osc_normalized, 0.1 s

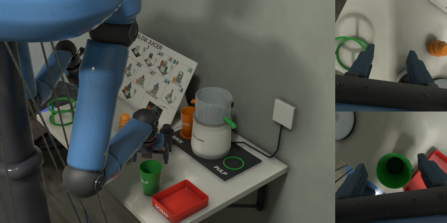R 297 -127 135, 35 23 -91, 56 -83 0, 94. L 455 358 157, 39 5 -92, 14 -99 1, 60. Base. Camera -670 -1006 1108, 66 55 -52, 64 -77 0

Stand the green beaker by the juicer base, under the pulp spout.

[0.000, 0.000, 0.000, 0.000, 0.000, 0.000, -1.00, -0.055, 0.132, -0.034, -0.001, 0.002, 0.085, -0.28, 0.000, 0.000, 0.000]
